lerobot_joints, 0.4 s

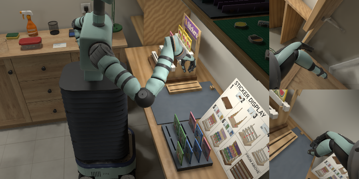R joints 52 60 -17 121 98 -115 80, 491 -230 1080, 4 3 -100, 98 18 4, 10, tips 13 27 105, 18 51 106, 4 50 105. L joints -45 51 -49 112 -57 -99 169, 66 376 729, 47 33 -82, -67 -47 -57, 81, tips 13 10 103, 18 -89 104, 3 -90 105. Torso joints 252. Base. Camera 170 -1352 1844, 3 79 -62, 100 -5 -1
{"right_j1.pos": 52.4, "right_j2.pos": 60.1, "right_j3.pos": -17.0, "right_j4.pos": 121.0, "right_j5.pos": 98.2, "right_j6.pos": -115.3, "right_j7.pos": 80.3, "right_grip.pos": 13, "right_thumb_x.pos": 12.8, "right_thumb_y.pos": 27.5, "right_thumb_z.pos": 105.0, "right_index_x.pos": 17.7, "right_index_y.pos": 50.8, "right_index_z.pos": 105.8, "right_middle_x.pos": 4.0, "right_middle_y.pos": 50.2, "right_middle_z.pos": 105.4, "left_j1.pos": -45.1, "left_j2.pos": 51.0, "left_j3.pos": -48.6, "left_j4.pos": 111.6, "left_j5.pos": -56.7, "left_j6.pos": -99.4, "left_j7.pos": 168.8, "left_grip.pos": 100, "left_thumb_x.pos": 12.7, "left_thumb_y.pos": 10.4, "left_thumb_z.pos": 103.3, "left_index_x.pos": 17.8, "left_index_y.pos": -89.1, "left_index_z.pos": 104.3, "left_middle_x.pos": 3.4, "left_middle_y.pos": -89.5, "left_middle_z.pos": 105.2, "t1.pos": 252.2, "forward.pos": 0.0, "left.pos": 0.0, "turn_left.pos": 0.0}

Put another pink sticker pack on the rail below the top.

{"right_j1.pos": 36.0, "right_j2.pos": 63.5, "right_j3.pos": 0.4, "right_j4.pos": 114.9, "right_j5.pos": 97.3, "right_j6.pos": -108.7, "right_j7.pos": 59.0, "right_grip.pos": 13, "right_thumb_x.pos": 12.1, "right_thumb_y.pos": 27.4, "right_thumb_z.pos": 105.0, "right_index_x.pos": 17.7, "right_index_y.pos": 50.8, "right_index_z.pos": 105.8, "right_middle_x.pos": 4.0, "right_middle_y.pos": 49.4, "right_middle_z.pos": 105.4, "left_j1.pos": -45.1, "left_j2.pos": 50.9, "left_j3.pos": -48.6, "left_j4.pos": 111.5, "left_j5.pos": -56.7, "left_j6.pos": -99.4, "left_j7.pos": 168.8, "left_grip.pos": 100, "left_thumb_x.pos": 12.7, "left_thumb_y.pos": 10.3, "left_thumb_z.pos": 103.3, "left_index_x.pos": 17.8, "left_index_y.pos": -89.0, "left_index_z.pos": 104.3, "left_middle_x.pos": 3.4, "left_middle_y.pos": -89.5, "left_middle_z.pos": 105.2, "t1.pos": 252.4, "forward.pos": 0.0, "left.pos": 0.0, "turn_left.pos": 0.0}
